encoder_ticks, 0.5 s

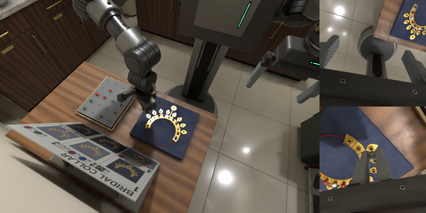R joints 102 21 -115 100 -68 7 23, 526 -176 85, 0 -1 -100, -58 -81 1, 12. L joints 142 18 -122 97 -72 46 163, 500 181 382, 0 0 -100, 0 -100 0, 110. Torso joints 688. Base. Camera 826 -6 679, -49 -17 -85, -37 93 3
3205,2292,739,3181,1272,2131,2308,12,3659,2253,664,3155,1227,2577,3899,110,688,0,0,2048

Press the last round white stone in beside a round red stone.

3174,2233,749,3158,1279,2113,2330,0,3659,2254,664,3156,1228,2577,3899,110,688,0,0,2048
